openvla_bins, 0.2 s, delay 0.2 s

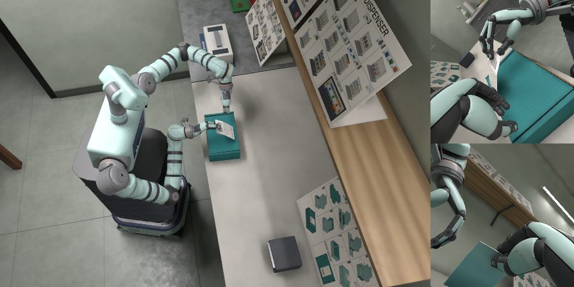R 12 -77 1617, 91 4 41, 40 -30 -87, 0, tips 13 35 104, 17 44 105, 3 48 105. L 49 -167 1696, 3 44 90, -14 -89 44, 19, tips 13 -24 105, 17 -56 106, 3 -55 105. Base. Camera 1526, -4 -49 -87

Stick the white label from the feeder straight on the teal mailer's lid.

123 133 136 129 127 129 0 128 128 128 128 128 128 128 128 128 128 129 128 128 128 128 62 128 128 128 128 128 128 128 128 128 128 128 128
